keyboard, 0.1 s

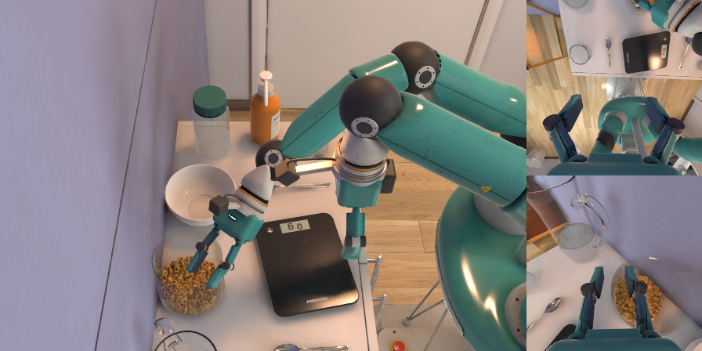R -90 973 580, -53 56 -64, -77 0 64, 35. L 129 744 524, 0 100 0, 0 0 100, 96. Camera 1114, 1 77 64, 100 -1 0

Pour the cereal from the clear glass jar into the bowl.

R> d1 f7 s1
